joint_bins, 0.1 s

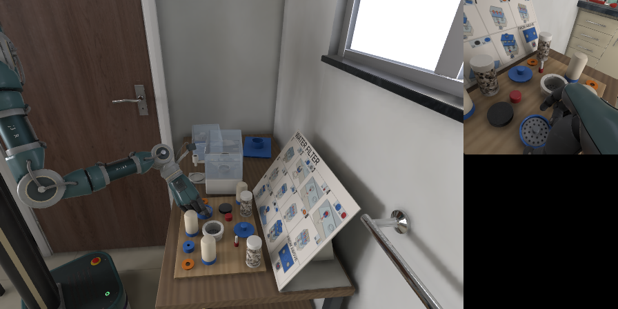R joints -1 25 -1 91 -19 -78 119, 476 -439 43, 46 -11 -88, -23 -97 0, 41, tips 15 9 124, 15 85 125, 7 43 74, -10 40 66, -21 39 59. Torso joints 794. Base. Camera 138 -1043 628, 53 70 -49, 80 -60 0

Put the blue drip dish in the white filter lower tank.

128 127 128 126 127 130 129 98 128 127 128 128 129 128 127 128 129 129 128 129 128 128 128 128 128 128 128
